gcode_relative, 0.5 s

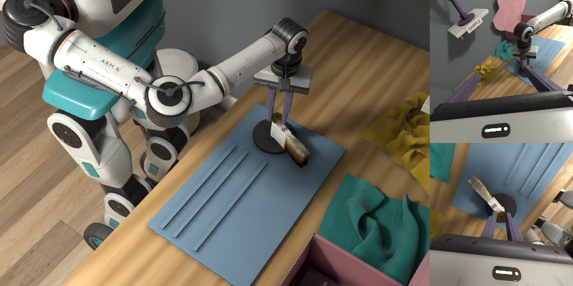R 487 39 97, 0 0 -100, -98 -21 0, 25. L 437 252 387, 62 -51 -60, -73 -65 -21, 128. Camera 728 -759 1041, -29 54 -79, 89 46 0

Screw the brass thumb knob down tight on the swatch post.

T1 G91 G1 X0.0 Y0.0 Z0.0 A0.0 B0.0 C-14.3 S40.3
